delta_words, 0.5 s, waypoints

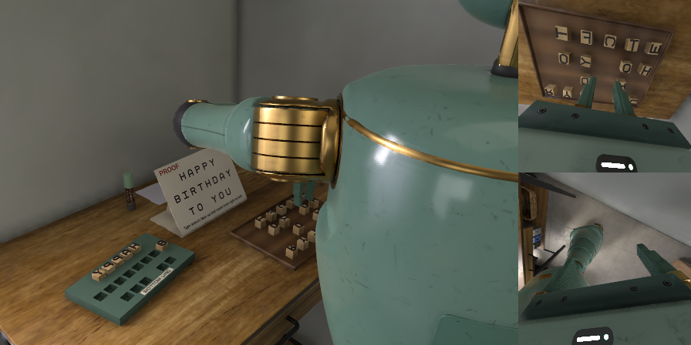R 619 326 743, 0 100 0, 100 0 -8, 110. L 127 566 967, 0 100 0, 71 0 70, 31. Base. Camera 643, 1 46 89, 100 -3 0

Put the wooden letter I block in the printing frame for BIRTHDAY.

R right 0 tipaway 0 L right 44 down 20 away 20 tipaway 1 ccw 10 B500500500
